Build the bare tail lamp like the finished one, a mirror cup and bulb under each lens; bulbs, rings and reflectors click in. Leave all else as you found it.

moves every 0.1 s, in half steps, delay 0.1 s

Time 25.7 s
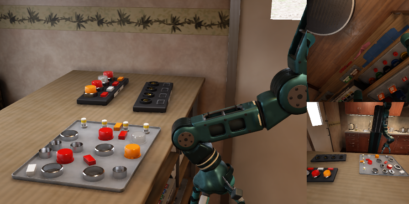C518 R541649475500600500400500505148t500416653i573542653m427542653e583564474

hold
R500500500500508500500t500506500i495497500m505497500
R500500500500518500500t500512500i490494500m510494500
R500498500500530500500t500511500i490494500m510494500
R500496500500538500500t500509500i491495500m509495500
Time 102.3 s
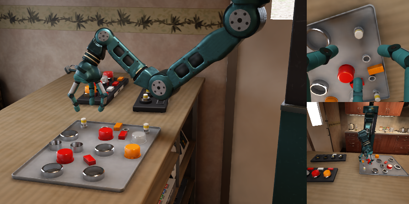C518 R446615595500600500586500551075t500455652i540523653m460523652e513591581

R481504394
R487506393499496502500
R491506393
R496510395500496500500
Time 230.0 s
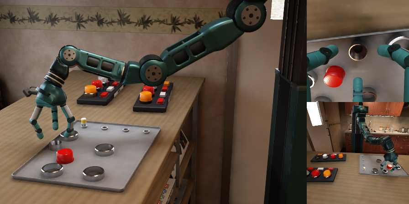C518 R424622556500600500577500564074t500455653i539523653m461522652e503577574

R498534501t500505500i495497500m504497500
R501530502t500505500i495497500m504497500
R501522502t500505500i495497500m504497500
R500512500t500505500i495497500m504497500
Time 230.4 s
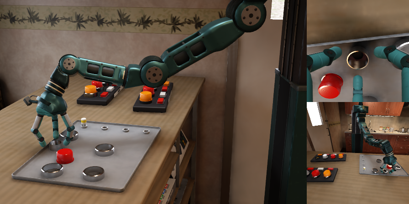C518 R424630556500600500577500564061t500462653i533519653m466520653e503578574

R500506500t500505500i495497500m504497500
Rt500505500i495497500m504497500
Rt500505500i495497500m504497500
Rt500505500i495497500m504497500
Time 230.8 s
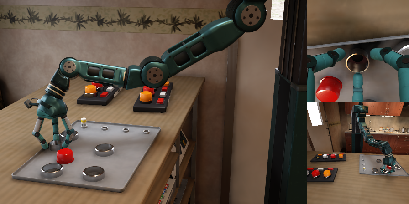C518 R424631556500600500577500564048t500468653i527516653m471517652e503578574

Rt500505500i495497500m504498500
Rt500505500i495497500m504498500
Rt500505500i495497500m504498500
R500498500t500501500i499499500m502499500
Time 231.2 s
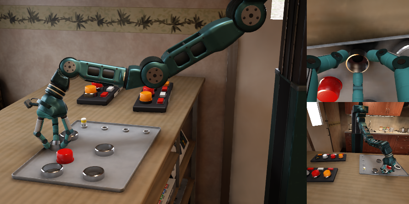C518 R424631556500600500577500564037t500473653i522513653m475514653e503578574

R500486500t500504498i494496497m505497498
R501472502t500509496i488493494m511494495
R505458511500504500500t500512495i484491492m514492493
R512450526500506500500
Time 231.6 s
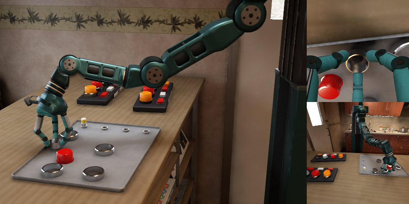C518 R424628556500600500577500564035t500475652i521512653m476514652e503578574

R523454549500510500500t500509496i488493494m511494495
R533462572502516499500t500508497i489494495m509495496
R541472590502520499500t500509497i488493495m511494496
R545480597500522500500t500510496i487492494m512493495
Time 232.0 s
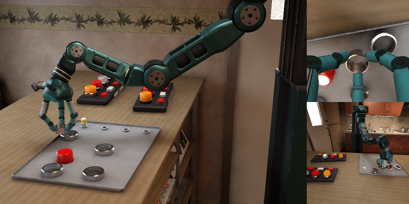C518 R429619566500600500582500557034t500475652i521512652m477513652e506583579

R549486602499524498500t500511496m513492495
R549486602499524498500
R547488603502526499500i486492493
R547492603502526499500
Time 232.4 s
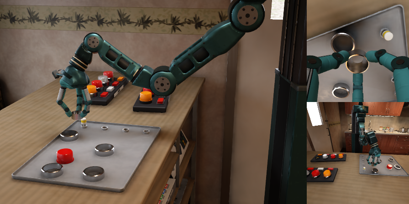C518 R439615587499600500590501543034t500475652i521512652m477513652e512590589

R546492602501526497500
R547492603499528498500t500509497i488493495m511493496
R549492602500528500500t500507498i490494496m509495497
R549492602502528499500
